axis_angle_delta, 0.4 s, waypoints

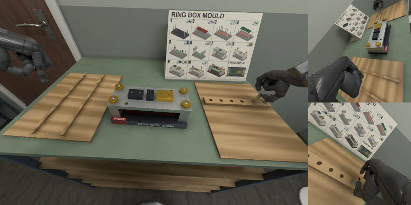R 509 -445 57, 9 -1 -100, 98 -15 9, 12, tips 17 28 106, 18 67 107, 6 43 74, -10 40 66, -21 39 59. L 508 279 153, 0 0 -100, -60 80 0, 0, tips 21 -44 80, 17 -47 124, 6 -43 75, -10 -41 67, -23 -38 60. Base. Head -4 30. Camera 226 -7 336, 68 -7 -73, -7 -100 2

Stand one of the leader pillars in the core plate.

right position: 0.0 -0.1 -1.9; rotation: -0.99 0.15 0.01 0.5; thumb: 0.0 0.0 0.0; index: 0.0 0.0 0.0; middle: 0.0 0.0 0.0; ring: 0.0 0.0 0.0; little: 0.0 0.0 0.0
left position: 0.0 0.0 0.0; rotation: -0.99 -0.08 0.08 0.1; thumb: 0.0 0.0 0.0; index: 0.0 -0.1 0.0; middle: 0.0 0.0 0.0; ring: 0.0 0.0 0.0; little: 0.0 0.0 0.0
base: 0.0 0.0 0.0
head: 0.1 0.0
